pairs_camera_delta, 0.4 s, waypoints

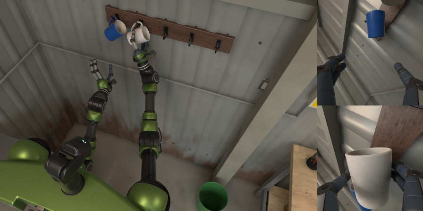R -106 -367 1293, -13 -98 12, 48 5 87, 68, tips 0 -41 145, 12 44 147, -12 43 146. L -305 -222 1344, -14 -98 13, 52 4 86, 112, tips 0 66 145, 12 -64 147, -12 -63 147. Camera 2333, 4 -58 -81

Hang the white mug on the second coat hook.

R: position x=+0 y=+2 z=+7 rotation rx=+2.9 ry=+0.7 rz=-0.4 grip=-17 thumb thumb_x=+0 thumb_y=+29 thumb_z=-7 index index_x=+0 index_y=-27 index_z=-5 middle middle_x=+0 middle_y=-26 middle_z=-5 | L: position x=+0 y=+0 z=+0 rotation rx=+0.0 ry=+0.0 rz=+0.0 grip=+1 thumb thumb_x=+0 thumb_y=+0 thumb_z=+0 index index_x=+0 index_y=+0 index_z=+0 middle middle_x=+0 middle_y=+0 middle_z=+0
